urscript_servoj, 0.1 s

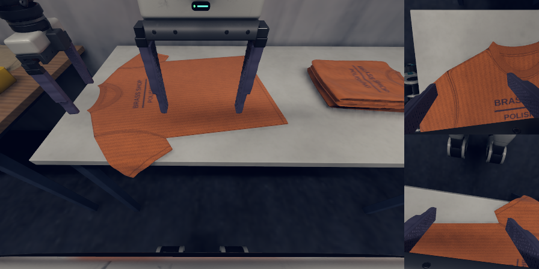R joints 119 13 -87 93 -61 97 -97, 373 2 212, 0 0 -100, 0 100 0, 128. L joints 109 51 -100 78 -79 97 125, 524 351 122, 0 0 -100, 99 14 0, 128. Torso joints 247. Base. Head 0 52. Camera 145 0 409, 62 0 -78, 0 -100 0
servoj([2.0811, 0.2217, -1.5217, 1.6169, -1.0622, 1.6991, -1.7003]) # right
rq_move(0) # right
servoj([1.9087, 0.8844, -1.7490, 1.3585, -1.3765, 1.6988, 2.1794]) # left
rq_move(0) # left
set_torso([0.247])
set_base([0.000, 0.000, 0.0000])
set_head([0.0015, 0.9019])

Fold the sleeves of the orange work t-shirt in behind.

servoj([1.9107, 0.8839, -1.7500, 1.3621, -1.3806, 1.6985, 2.1861]) # left
set_base([0.000, 0.000, -0.0001])
set_head([0.0004, 0.9019])
